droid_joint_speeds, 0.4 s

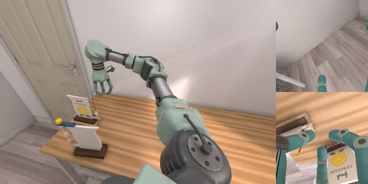R joints 102 53 -85 82 142 -133 -71, 531 -393 1030, 1 -2 -100, -85 52 -2, 27, tips 0 -22 147, 19 11 147, -18 11 147. L joints 4 70 63 133 -137 106 -95, 378 488 1234, 97 4 -25, 6 -100 4, 142, tips 0 82 147, 71 -41 147, -71 -41 147. Torso joints 317. Base. Head -56 33. Camera 74 -73 1372, 47 -70 -54, -83 -56 0

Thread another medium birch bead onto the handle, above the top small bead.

[-0.06, 0.63, 0.00, 0.53, -0.10, 0.08, 0.11, 0.81, 0.000, 0.000, 0.000, 0.000, 0.000, 0.000, 0.000, 0.000, 0.000, 0.00, 0.00, 0.00, 0.00, 0.00, 0.00, 0.00, 0.00, 0.000, 0.000, 0.000, 0.000, 0.000, 0.000, 0.000, 0.000, 0.000, 0.000, 0.000, 0.000, 0.000, 0.00, 0.00]
